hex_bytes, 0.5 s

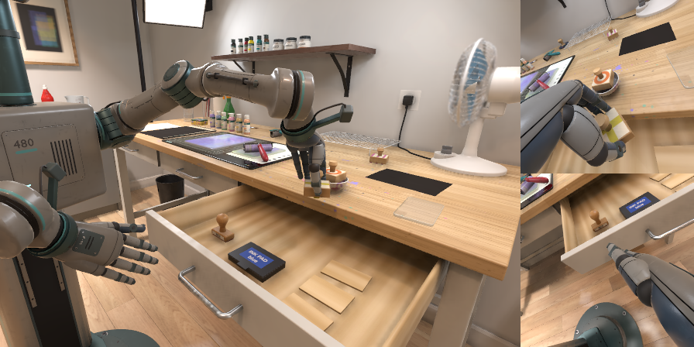R -306 305 475, -47 55 69, 87 44 24, 26, tips 56 104 74, 27 140 92, 5 150 97, -18 141 93, -40 120 81. L 129 206 563, 18 98 -5, -29 1 -96, 48, tips 16 -14 123, 21 -78 124, 3 -75 125, -13 -74 120, -28 -75 108. Camera 383, 0 31 95, 100 -1 0

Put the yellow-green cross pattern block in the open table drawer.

800800800800800800B838008008008008008008008008008008008008008008006A98649AC889805503A497F08027F48008008007FF8027F1800800800800800800
